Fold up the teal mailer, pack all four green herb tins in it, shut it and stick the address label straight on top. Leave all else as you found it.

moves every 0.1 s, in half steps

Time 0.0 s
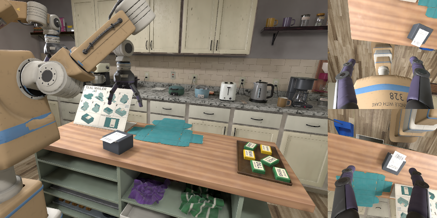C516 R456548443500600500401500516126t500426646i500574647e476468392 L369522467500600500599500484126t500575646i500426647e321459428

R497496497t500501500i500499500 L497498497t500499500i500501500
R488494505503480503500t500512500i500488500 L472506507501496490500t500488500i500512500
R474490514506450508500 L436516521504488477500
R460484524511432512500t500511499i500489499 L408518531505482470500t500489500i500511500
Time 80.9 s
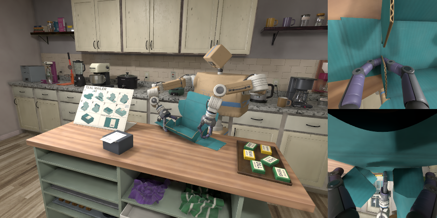C516 R523610528562562452563497577126t500406633i500603628e490557616 L564613501483597520426474562000t500506644i500493645e629527488

R506492508497498503500t500506505
R505494507497498503500t500507505
R506496508496500502500t500508505
R506496508t500508505
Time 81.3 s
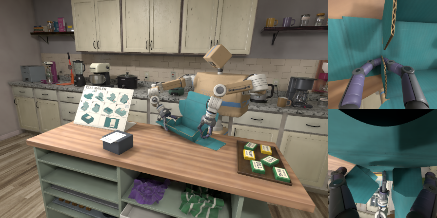C516 R523609529561561450563499577126t500411637i500603629e489558619 L564613501483597520426474562000t500505644i500493645e629527488

R506496505499498501500
Rt500504502i500494504
R507498501t500510504i500486510
Rt500516507i500478514
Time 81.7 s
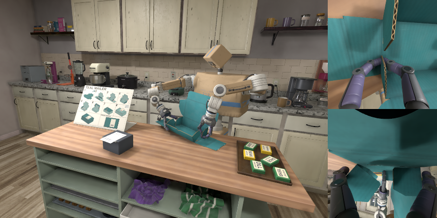C516 R522609530561561450563500577126t500417640i500595634e489558620 L564613501483597520426474562000t500505644i500493645e629527488

Rt500515506i500480511
Rt500513505i500482509
Rt500517507i500475509
hold
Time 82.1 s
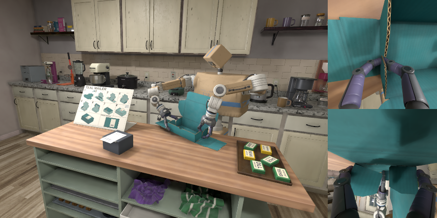C516 R523609530562561451562500578126t500428645i500585639e489557620 L564613501483597520426475562000t500505644i500493645e629527488

Ri500478507
Rt500513504i500480507
hold
Rt500513504i500480507
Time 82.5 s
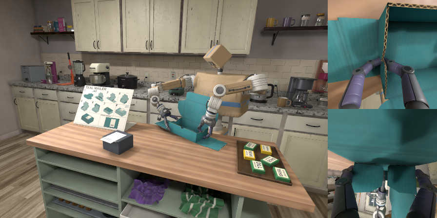C516 R523609530561561450562501578126t500430647i500583640e489557620 L564613501483597520426475562000t500505644i500493645e629527488

Rt500514504i500478508 Lt500478487i500527485
R504504498 Lt500493497i500509497
R504508498 Lt500501500i500499500
R506510500t500515505i500476509 Lt500503500i500497500
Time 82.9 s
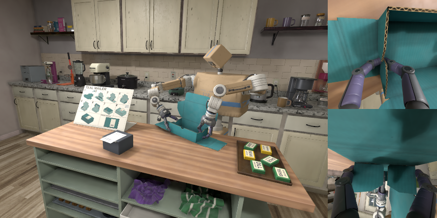C516 R523610530561561450562501578126t500430647i500583640e489558620 L564613501483597519426475562000t500508645i500492645e629527488

R506512500 L503492503t500505499i500495500
R504510498 L503460503t500520500i500480501
R503508500 L504426501t500521501i500479501
R503504503 L507412498t500514501i500486501
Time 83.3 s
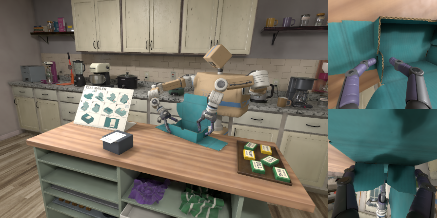C516 R523613530562561450563500578126t500431648i500583641e489559619 L564602501482597519426474562037t500527645i500474646e630522488

L513420488502498504500t500504501
L534454458509494514500
Rt500514503i500475508 L555484429514490523500
L569510419516488527500
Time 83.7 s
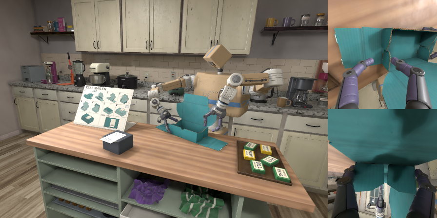C516 R523613530561561450563500578126t500431648i500583641e489559619 L572594490469592525426461555040t500528646i500472646e645519483

L570526423516488527500
L571538432516488527500
L564540442514488523500
L540526466508492515500
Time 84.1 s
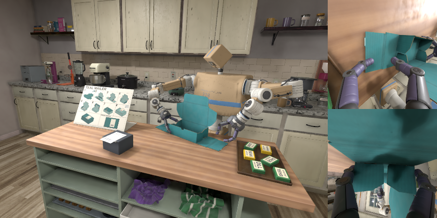C516 R523613530561561450563500578126t500431648i500583641e489559619 L586602476451581531431442543040t500528646i500472646e670531478

L512506492
hold
hold
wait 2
Ri500474508
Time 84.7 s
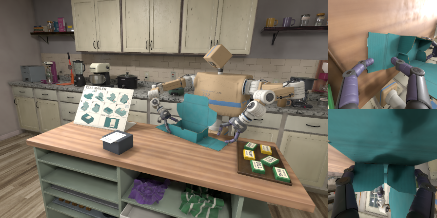C516 R523613530561561450563500578126t500431648i500583641e489559619 L586603476450581531432441543040t500528646i500472646e672533478

hold
L499496501
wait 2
L500500503
R500500503 L501514499500502500500
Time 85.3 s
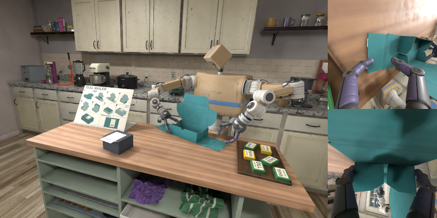C516 R523613530561561450563500578126t500430648i500582641e489559619 L586603476450581531432441543040t500528646i500472646e672533478

R500502503 L502528494500506500500
L502534494500506500500
R501502501 L501532496500504500500
L495520503
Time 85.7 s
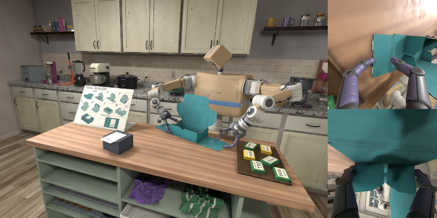C516 R523613530561561450563501578126t500430648i500582641e489560619 L586610474451581533433441545040t500528646i500472646e668536477

L489504512
L488498516
L490496515
L492492512
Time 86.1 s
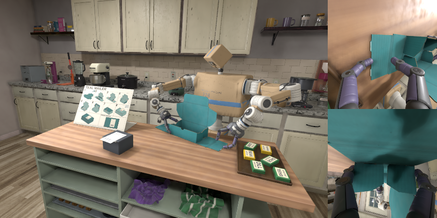C516 R523613530561561450563501578126t500430647i500582641e489560619 L584610475451581532433442546043t500528646i500469646e667536477

L495488509i500503501
Ri500473509 L494482510498502496500i500506500
L489476512494502489500i500508500
L485472516489500482500i500510499
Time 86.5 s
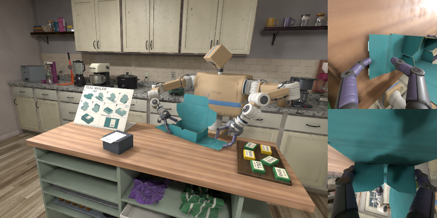C516 R523613530561561450562501578126t500430647i500582641e489559619 L583607476455584531431446548047t500528646i500464648e665533477

L481468521486500480500i500512498
L475468526483500477500i500515498
L471470527483500474500i500517497
L468472530481500473500i500519497
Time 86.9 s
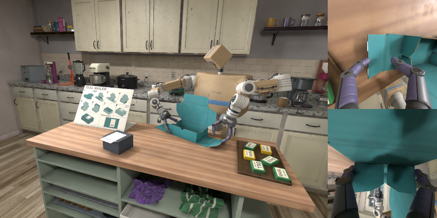C516 R523613530561562450562501578126t500430647i500582641e489559619 L580602479472594519422466553049t500528646i500462648e652524480

L469478532483500477500i500521496
L478488525489500485500i500523495
L489496512i500523495
L508504497503500505500i500521496
